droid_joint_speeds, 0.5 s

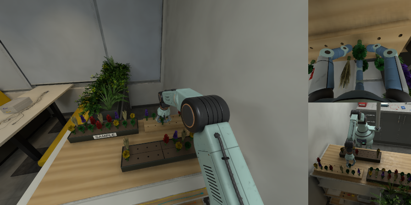R joints -2 37 72 -5 50 -46, 649 6 103, 23 -5 -97, 63 77 11, 41, tips 0 -29 146, 24 14 146, -25 14 146. Torso joints 270. Base. Camera 61 193 660, 83 -16 -54, -19 -98 0

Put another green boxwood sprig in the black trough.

[0.00, 0.00, 0.00, 0.00, 0.00, 0.00, 0.85, 0.000, 0.011, 0.002, -0.006, -0.004, 0.002, 0.009, -0.005, 0.002, 0.000, 0.000, 0.000, 0.000]
